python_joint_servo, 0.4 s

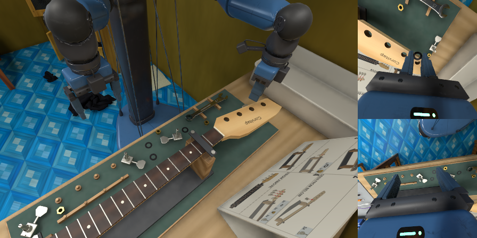R joints 33 -14 126 0 -112 -33, 295 -354 193, 0 0 -100, 0 100 0, 94. L joints -21 22 80 0 -102 33, 534 39 178, 0 0 -100, -20 98 0, 22. Torso joints 830. Base. Camera 697 -456 605, -44 44 -78, 66 75 6
right.servo_j([0.571, -0.249, 2.199, 0.000, -1.949, -0.570])
right.gripper.move(0.094)
left.servo_j([-0.371, 0.385, 1.393, 0.000, -1.783, 0.571])
left.gripper.move(0.022)
torso.move(0.830)
base.move(0.000, 0.000, 0.000)

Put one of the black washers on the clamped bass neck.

right.servo_j([0.572, -0.252, 2.202, 0.001, -1.948, -0.571])
left.servo_j([-0.363, 0.573, 1.091, 0.000, -1.663, 0.563])
left.gripper.move(0.000)
